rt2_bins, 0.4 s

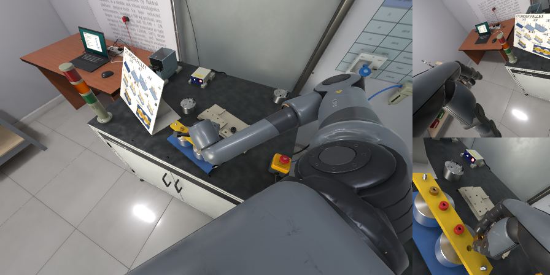R 442 -215 133, 2 -1 -100, 71 -70 2, 11, tips 17 33 124, 25 60 125, 6 61 124, -14 43 56. L 429 393 552, 0 0 -100, -100 0 0, 96, tips 17 13 122, 29 -106 123, 6 -107 125, -18 -107 121. Base. Head -28 54. Camera 114 -34 674, 51 -28 -81, -48 -88 0

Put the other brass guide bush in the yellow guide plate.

0 124 133 122 128 128 126 255 128 128 128 128 128 128 128 128 128 128 128 128 128 128 128 128 128 128 0 128 128 128 128 128 128 128 128 128 128 128 128 128 128 128 128 128
